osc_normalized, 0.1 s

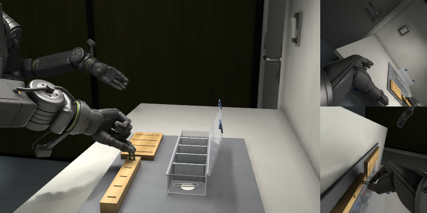R 533 -170 52, 82 -7 -57, 8 100 -1, 0, tips 13 33 105, 14 44 105, 5 37 61, -8 34 55, -18 33 49. L 400 286 128, 34 -94 -8, -85 -34 41, 81, tips 13 10 103, 18 -89 104, 3 -89 105, -11 -90 102, -24 -88 86. Base. Camera 641 -791 302, -7 97 -25, 100 7 -1

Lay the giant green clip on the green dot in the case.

[0.000, 0.000, 0.057, 0.000, 0.000, 0.000, 0.99, 0.000, 0.000, 0.000, 0.000, 0.000, 0.000, 0.001, 0.000, -0.008, 0.000, 0.000, -0.007, 0.000, 0.000, 0.000, 0.000, 0.000, 0.000, 0.000, 0.000, 0.000, -1.00, 0.000, 0.000, 0.000, 0.000, 0.000, 0.000, 0.000, 0.000, 0.000, 0.000, 0.000, 0.000, 0.000, 0.000, 0.000, 0.000, 0.000, 0.000]
